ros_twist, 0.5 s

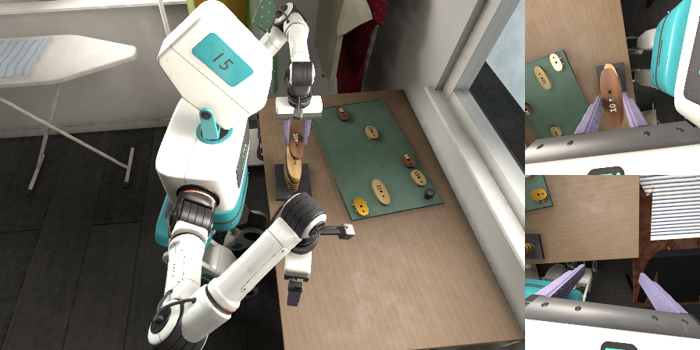R 321 -339 1092, 0 0 -100, 0 -100 0, 128. L 293 114 1036, 0 0 -100, -99 -16 0, 45. Base. Camera 299 -639 1866, -9 59 -80, 99 13 -2

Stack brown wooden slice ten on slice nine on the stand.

right_twist: {linear: {x: 0.000, y: 0.000, z: 0.000}, angular: {x: 0.00, y: 0.00, z: 0.00}}
right_gripper: {position: 0.128}
left_twist: {linear: {x: 0.000, y: 0.000, z: -0.135}, angular: {x: 0.00, y: 0.00, z: 0.00}}
left_gripper: {position: 0.032}
cmd_vel: {linear: {x: 0.000, y: 0.000}, angular: {z: 0.000}}
